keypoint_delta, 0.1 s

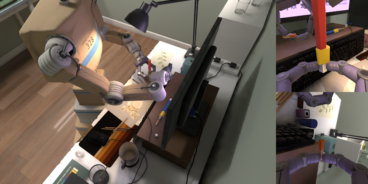R 159 819 761, 35 61 71, 21 -79 57, 2, tips 0 -11 130, 0 8 131. L 50 856 771, 46 25 -85, -88 4 -47, 9, tips 0 14 130, 0 -11 131. Base. Camera 1020, -2 79 61, 100 3 0

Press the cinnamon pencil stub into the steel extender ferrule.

R496505488497492510503499500t500504497i500492496 L500500500508499504492500496t500479485i500534465 B500500500
